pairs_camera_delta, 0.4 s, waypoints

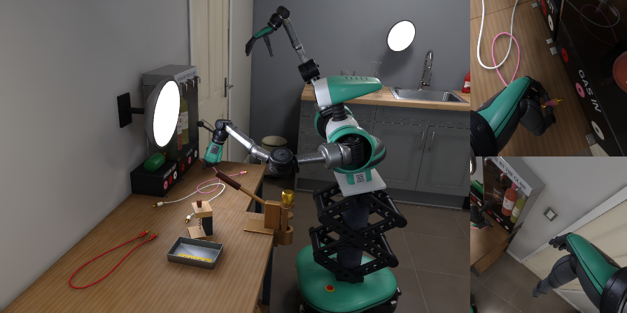R 122 -511 1887, -1 93 37, -100 -4 7, 96, tips 15 -12 123, 21 106 124, 4 106 125, -13 107 122, -28 104 102. L -140 34 1789, -28 49 83, 21 -81 55, 1, tips 18 -35 106, 19 -57 108, 6 -45 62, -10 -43 56, -22 -42 51. Base. Camera 720, 2 -93 -37

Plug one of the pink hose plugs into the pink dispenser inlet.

R: position x=+1 y=+0 z=+1 | L: position x=-8 y=+0 z=+0 grip=-1 thumb thumb_x=+2 thumb_y=-15 thumb_z=-8 index index_x=+3 index_y=+15 index_z=-9 middle middle_x=+0 middle_y=+0 middle_z=+0 ring ring_x=+0 ring_y=+0 ring_z=+0 little little_x=+0 little_y=+0 little_z=+0 | base forward=+0 left=+0 turn_left=+0.0
